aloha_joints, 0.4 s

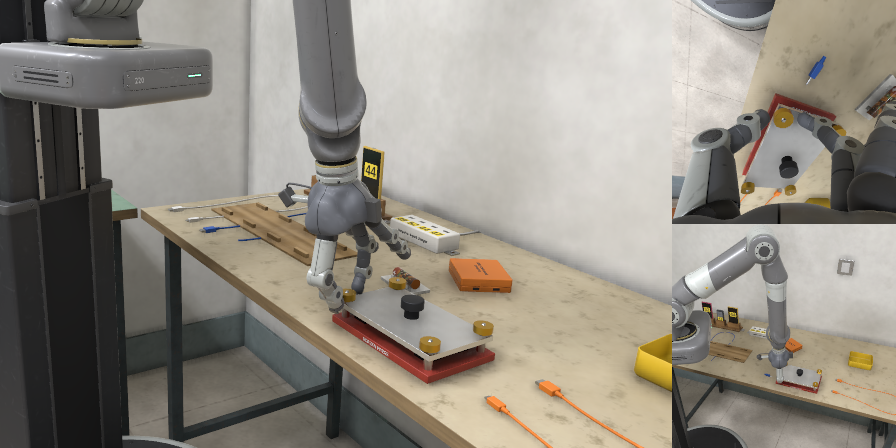R joints 7 49 12 127 -36 0 -47, 467 71 60, 7 15 -99, 11 98 16, 38, tips 0 -32 176, 30 125 157, 0 29 178, -30 125 157. Torso joints 887. Base. Camera 874 -800 458, -42 86 -30, 89 46 5
[0.121, 0.856, 0.204, 2.214, -0.624, 0.008, -0.827, 0.25, 0.000, -0.032, 0.176, 0.030, 0.125, 0.157, 0.000, 0.029, 0.178, -0.030, 0.125, 0.157, 0.887, 0.000, 0.000, 0.000]

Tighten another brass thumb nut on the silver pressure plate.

[0.119, 0.855, 0.201, 2.217, -0.623, 0.005, -0.826, 0.22, 0.000, -0.028, 0.176, 0.030, 0.124, 0.158, 0.000, 0.025, 0.178, -0.030, 0.125, 0.157, 0.887, 0.000, 0.000, 0.000]
